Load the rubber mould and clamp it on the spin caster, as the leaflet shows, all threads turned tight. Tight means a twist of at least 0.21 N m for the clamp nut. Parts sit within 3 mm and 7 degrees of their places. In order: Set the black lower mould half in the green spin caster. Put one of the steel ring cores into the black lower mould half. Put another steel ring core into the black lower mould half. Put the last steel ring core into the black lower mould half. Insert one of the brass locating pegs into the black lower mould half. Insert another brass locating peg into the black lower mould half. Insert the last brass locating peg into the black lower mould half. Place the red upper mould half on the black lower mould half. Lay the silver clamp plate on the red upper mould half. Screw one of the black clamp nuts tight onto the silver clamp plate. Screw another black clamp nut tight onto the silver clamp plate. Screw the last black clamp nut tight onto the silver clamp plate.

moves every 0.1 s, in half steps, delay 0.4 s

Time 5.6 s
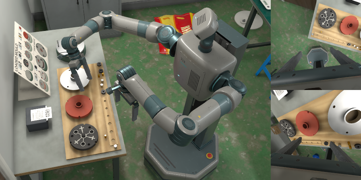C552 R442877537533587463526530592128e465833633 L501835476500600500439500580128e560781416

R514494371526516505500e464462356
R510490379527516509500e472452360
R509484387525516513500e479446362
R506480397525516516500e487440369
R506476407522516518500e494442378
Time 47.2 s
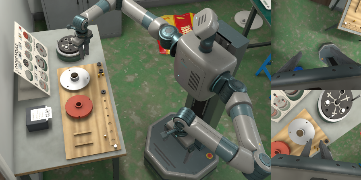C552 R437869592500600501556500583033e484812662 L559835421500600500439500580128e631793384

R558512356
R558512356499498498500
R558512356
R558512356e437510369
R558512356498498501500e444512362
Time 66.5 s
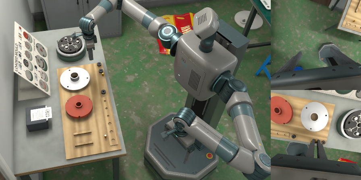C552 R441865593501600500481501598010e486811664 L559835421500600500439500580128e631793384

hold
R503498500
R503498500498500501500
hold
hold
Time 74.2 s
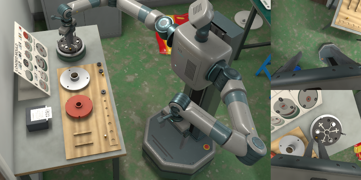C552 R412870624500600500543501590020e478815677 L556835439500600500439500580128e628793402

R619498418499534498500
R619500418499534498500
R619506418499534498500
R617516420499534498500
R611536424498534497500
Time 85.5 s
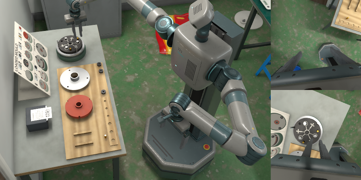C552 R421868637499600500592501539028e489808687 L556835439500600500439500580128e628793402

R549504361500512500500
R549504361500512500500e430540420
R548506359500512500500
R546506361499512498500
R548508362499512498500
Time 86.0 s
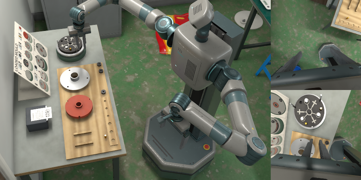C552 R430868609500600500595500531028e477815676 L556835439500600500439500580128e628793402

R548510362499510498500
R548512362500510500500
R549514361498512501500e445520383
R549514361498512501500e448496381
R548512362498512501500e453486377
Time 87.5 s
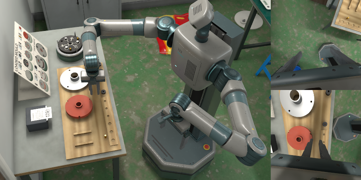C552 R457876526500600501600500507028e449824606 L556835439500600500439500580128e628793402

R546516363498512501500
R546520366497512500500
R543536376497510500500
R536554396498508501500
R525562430
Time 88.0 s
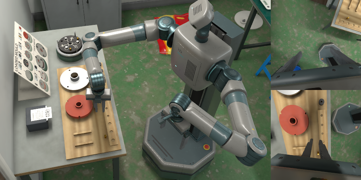C552 R467879498500600501600500498028e453826577 L556835439500600500439500580128e628793402

R513558462
R505540486
hold
R501506502497500500500
hold
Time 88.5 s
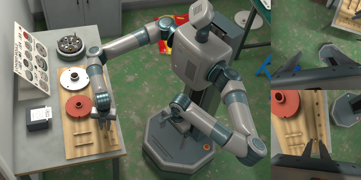C552 R474888476500600501600500492028e460831559 L556835438500600500439500580128e628793402

hold
hold
R500498503
hold
R498498507
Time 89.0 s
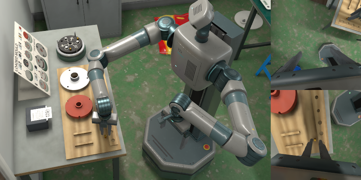C552 R474892475500600500600500492028e461832559 L556835439500600500439500580128e628793402

hold
hold
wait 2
R498512501
R496526498
R496538498
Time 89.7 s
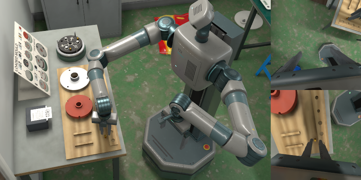C552 R474892476500600500600500492028e460832559 L556835439500600500439500580128e628793402

R497540500
R498532501
R500520503
hold
R501502502
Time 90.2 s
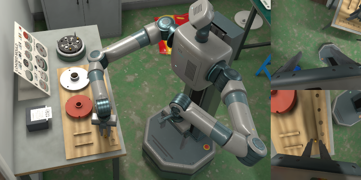C552 R473898475500600500600500492028e461835559 L556835439500600500439500580128e628793402

hold
R501500502500500500473
hold
hold
hold
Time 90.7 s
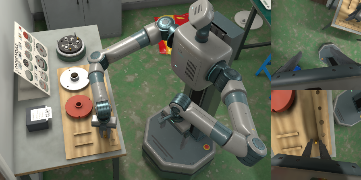C552 R473900475500600500600500492028e461836559 L556835439500600500439500580128e628793402

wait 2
R500472503
R499446506
R495408514498504501500
R489390529500506500500
R474390558500508500500
R459408587502510499500e462438575
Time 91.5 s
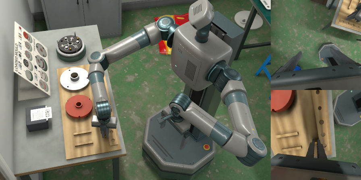C552 R473897475500600500600500492011e461835559 L556835439500600500439500580128e628793402

R448438613502510499500e457442604
R441460626502512499500
R439476633502512499500
R438482636502512499500
R438482636500510500500
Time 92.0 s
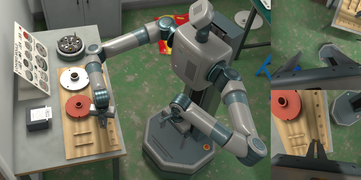C552 R469879484499600500599500487011e455823570 L556835439500600500439500580128e628793402

R438484636500510500500
R438484636500510500500
R438484636502512499500
R437484635502512499500
R437484635502512499500
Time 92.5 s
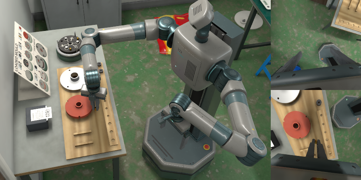C552 R455874512500600499598500479011e449820597 L556835439500600500439500580128e628793402

R437484635500510500500
R440482635500510500500
R440482635501510502500
R440484635503512500500e532482607
R437484635503512500500
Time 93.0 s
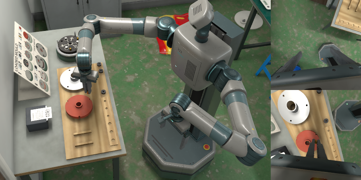C552 R443872536500600500596500472011e451818623 L556835439500600500439500580128e628793402

R437484635500512500500
R439484633500510500500
R439484633501510502500
R439484633501510502500
R439486633501512502500
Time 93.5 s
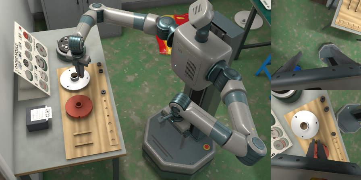C552 R429868566500600500593500464011e457815645 L556835439500600500439500580128e628793402

R440488635501512502500
R438488636501512502500
R438490636501510502500
R437492635501510502500
R439494633501510502500
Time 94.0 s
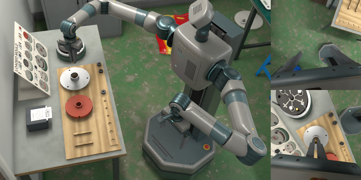C552 R417866592500600499591500458011e465814661 L556835439500600500439500580128e628793402

R439494633501512502500
R439496633501512502500
R439498633501512502500
R441504629501510502500
R446514620501510502500
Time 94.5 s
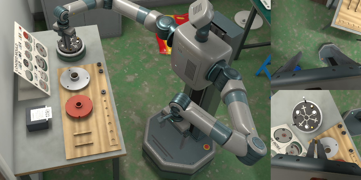C552 R405865616500600499588499452011e471813669 L556835439500600500439500580128e628793402

R458542593503508500500
R473568564503506500500
R487578533
R495570514501502502500
R500546503
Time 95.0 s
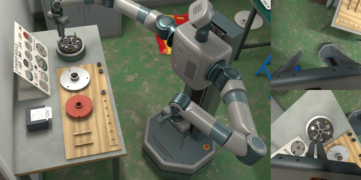C552 R393866642501600499584499445011e472813670 L556835439500600500439500580128e628793402

R503522500
hold
hold
hold
hold
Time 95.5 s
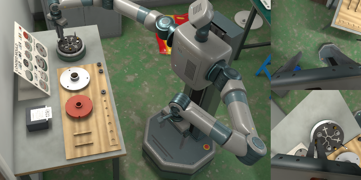C552 R390880648501600500582500443011e472816670 L556835439500600500439500580128e628793402

hold
R503496498
R505496496
R506496495
hold
R504496499
hold
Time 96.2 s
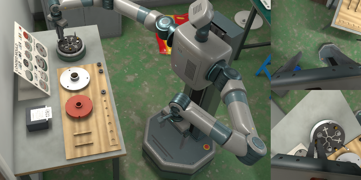C552 R390880648500600500582500443011e472816670 L556835439500600500439500580128e628793402

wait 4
R502498499
R502502499
R503506500
R504512499
R504514499
R504516499
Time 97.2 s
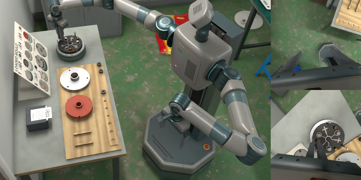C552 R390880647500600500582500443011e472816670 L556835439500600500439500580128e628793402

R503514500
R503512500
R502506499
hold
R502502499
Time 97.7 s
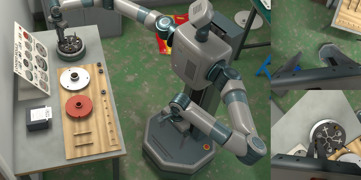C552 R390884647501600500582500443011e472816670 L556835439500600500439500580128e628793402

hold
hold
R502498499
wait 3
R503498500
hold
hold
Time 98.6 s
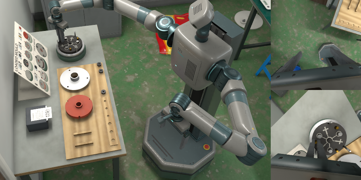C552 R390884647500600500582500443011e472817670 L556835439500600500439500580128e628793402

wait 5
R503496500500500500510
hold
hold
hold
R503494498
R503478498
R503454498
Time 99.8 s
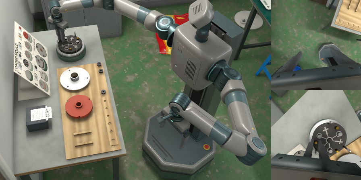C552 R390884647501600500582499443021e472816670 L555835439500600500439500580128e628793402

R504424489501498502500
R510406477501496502500
R521416446501492502500
R533442412500488500540
R542470384500484500540
R547486368499482498527
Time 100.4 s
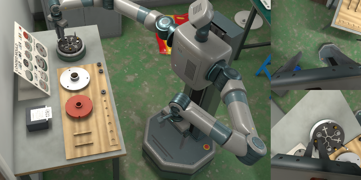C552 R390877647500600500583500444021e472815670 L555835439500600500439500580128e628793402

R549494361499480498500
R551498357499480498500
R551500357499480498500
R551502357500480500500
R551502357500480500500e463506443
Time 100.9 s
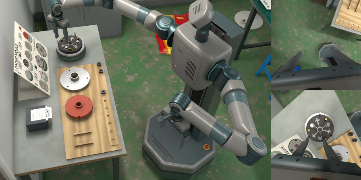C552 R397868625500600500588500453065e470814668 L556835439500600500439500580128e628793402

R551504357500480500500
R551506357499480498500
R550508358499480498500
R551510360499480498500
R550512358499480498500
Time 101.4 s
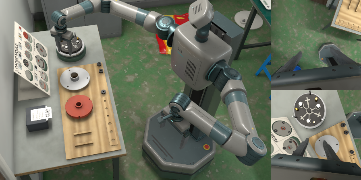C552 R406868599499600501593501464065e464816658 L556835439500600500439500580128e628793402

R550512358498480501500
R550514358498480501500
R551514360498480501500
R551514360499480498500
R551516360499482498500
